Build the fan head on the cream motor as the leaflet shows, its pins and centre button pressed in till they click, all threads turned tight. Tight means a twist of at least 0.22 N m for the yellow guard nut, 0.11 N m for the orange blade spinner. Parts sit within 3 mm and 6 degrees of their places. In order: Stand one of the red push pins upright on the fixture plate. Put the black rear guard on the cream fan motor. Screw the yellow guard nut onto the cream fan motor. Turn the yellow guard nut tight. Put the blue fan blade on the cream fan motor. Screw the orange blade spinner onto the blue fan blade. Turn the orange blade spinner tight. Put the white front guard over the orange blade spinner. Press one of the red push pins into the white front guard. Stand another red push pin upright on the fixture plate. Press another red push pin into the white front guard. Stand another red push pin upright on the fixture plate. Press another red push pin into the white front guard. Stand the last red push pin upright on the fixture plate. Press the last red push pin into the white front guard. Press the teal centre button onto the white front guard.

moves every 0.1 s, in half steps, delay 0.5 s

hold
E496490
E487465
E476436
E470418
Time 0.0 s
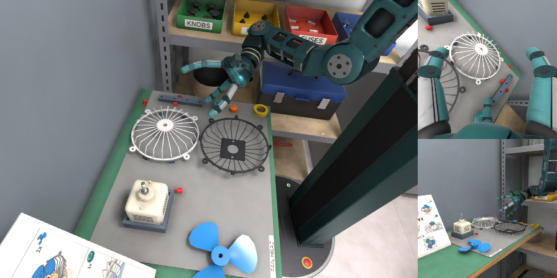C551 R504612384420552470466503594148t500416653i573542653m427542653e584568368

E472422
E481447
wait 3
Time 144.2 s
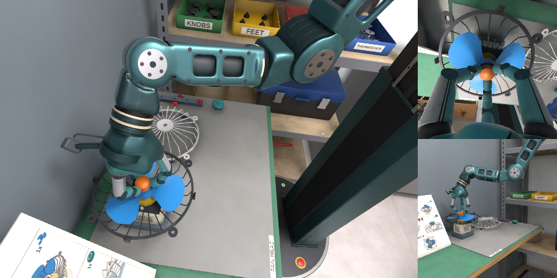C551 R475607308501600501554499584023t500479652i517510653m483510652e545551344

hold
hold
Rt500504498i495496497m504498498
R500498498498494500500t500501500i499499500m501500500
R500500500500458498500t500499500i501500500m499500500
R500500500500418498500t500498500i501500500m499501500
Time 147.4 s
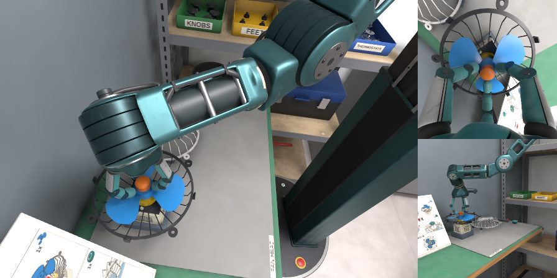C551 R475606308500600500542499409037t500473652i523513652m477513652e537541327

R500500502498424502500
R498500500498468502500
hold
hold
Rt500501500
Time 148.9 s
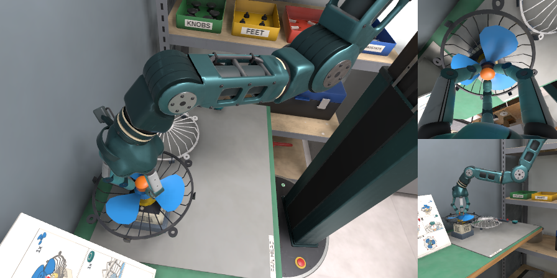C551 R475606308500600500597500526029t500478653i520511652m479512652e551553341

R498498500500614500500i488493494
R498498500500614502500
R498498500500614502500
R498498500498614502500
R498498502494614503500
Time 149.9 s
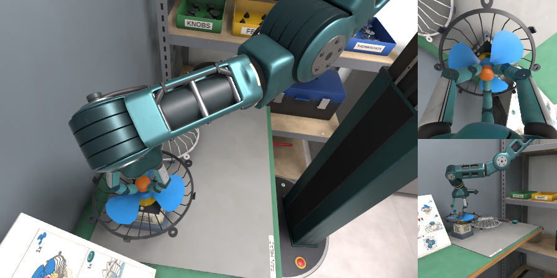C551 R475607308498600500502500400023t500480653i517510652m483510652e531535325

R500500502490616495500
R500500502493614493500i487494494
R500498502495614492500i487494494
R500500500495616492500i487494494m510494495
R500500500497616494500i487494494
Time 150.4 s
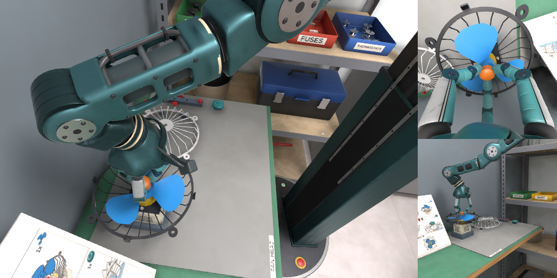C551 R475607308493600498420493440023t500480652i517510652m483510652e519523327

R500498500498616498500i487494493
R502500500498616500500i487495493
R502500500496616502500i487495494
R502498500496616502500i487495494
R502498500498614502500i487495494
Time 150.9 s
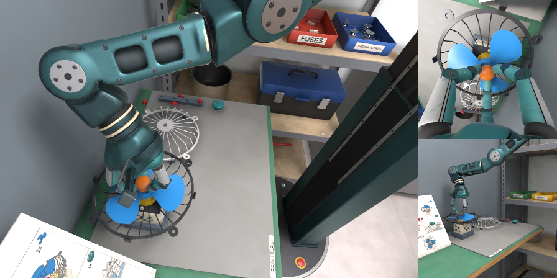C551 R475607308498600501414498551023t500480653i517510652m483510652e521531337

R502498498500614502500i487495494
R502498498500612504500i487495494
R500498498498608504500i487495494
R500498498498574504500i487495494
Ri487495494
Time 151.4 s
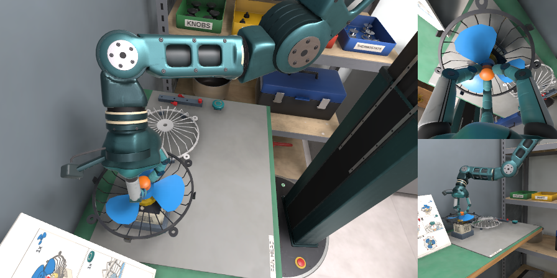C551 R475607308501600501503499600023t500480653i517510652m483510652e538547344

Ri487495494m509495496
R498498498500500502500i487495494
Ri486496494
Rt500510496i488496495m508495496
Rt500504498i495498498m503498498
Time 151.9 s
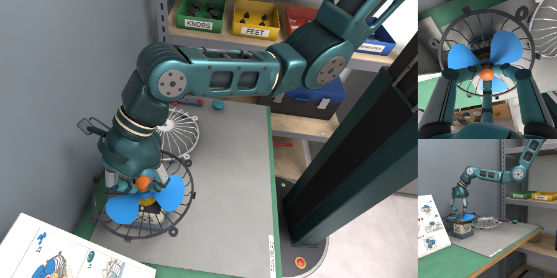C551 R475607308502600500580499560023t500480653i517510652m483510652e550553343

R500498498t500499500i501500500m499500500
R500498498500466500500t500499500
R500498500500422500500t500498500i501501500m499501500
R500500500500396500500t500498500i501501500m498501500
R498500500500390500500t500496499i503502499m496502500
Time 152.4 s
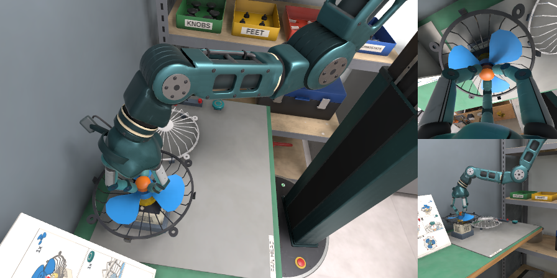C551 R475607308500600500584500555024t500480653i517510652m483510652e550553343

R498500502500388500500t500496499i504502499m496502500
R498500502498388500500t500497500i503502500
R498500500498388498500
R498498500500388500500m499501500
R500498500500388502500
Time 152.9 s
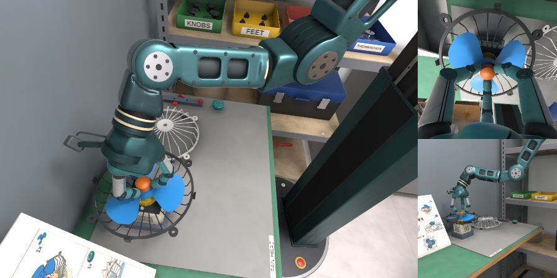C551 R475607308500600501539499592030t500476653i520512652m481511652e546552344

R500500500500390504500
R500498500501390506500
R502498500501388508500
R502498500503388508500
R500498500505390508500
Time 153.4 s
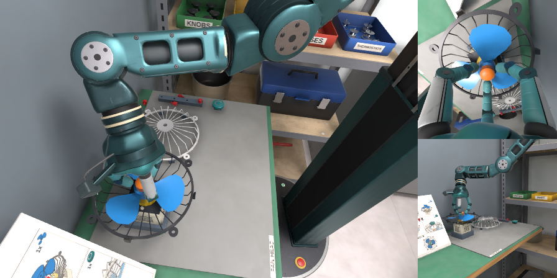C551 R475607308499600500449500586037t500472653i523513652m477513652e529540341

R500498500506390505500
R500500498508390503500
R498500498510388501500
R498500498510388499500
R498500498508388497500
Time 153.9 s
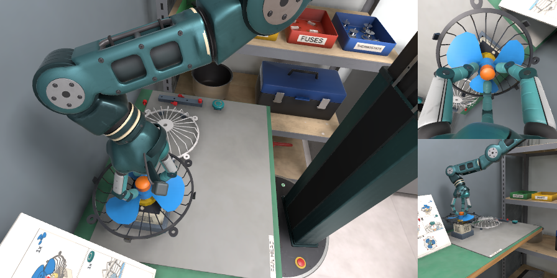C551 R475607308494600497401493488038t500472653i523514652m477513652e518525332

R500502498506390497500
R500502500504422498500
R500500500502466500500
R500500500
hold
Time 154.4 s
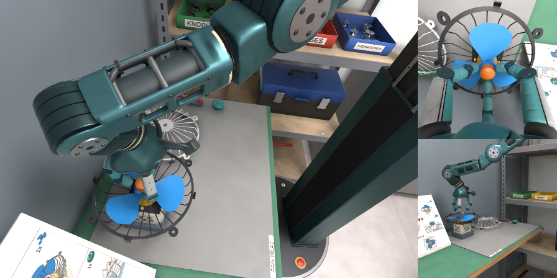C551 R475606308497600498460497408038t500472653i523514652m477513652e523526324

hold
hold
hold
Rt500504500i498499501m502499501
R498500500500502500500t500506500i497498501m503498501
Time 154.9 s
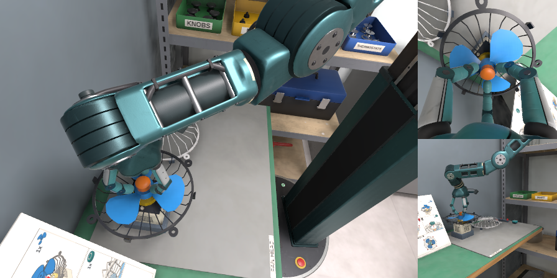C551 R475607308499600500505500400038t500472653i523514652m477513652e531535325

Rt500506500i496498500m504498500
R500500500500500500500t500506500i495497500m505497500
Rt500506500i495497500m505497500
R500500500500508500500t500500499i499500500m505497500
R500500500498544502500t500503499i497498499m502499499
R500500500496580504500t500508497i491495496m508496496
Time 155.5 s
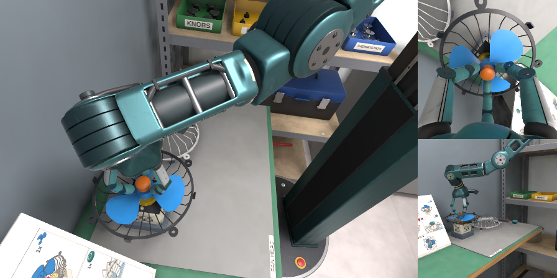C551 R475607308499600499504500400034t500476653i522513653m478513653e531535325

R500500500494600503500t500513495i486492493m512493493
R500500500492604503500m513493493
R500498502492604503500t500514494i486492493m514492493
R500498502492604501500t500514494i484491492m515491492
R500498500492604497500t500515493i483490491m516490491
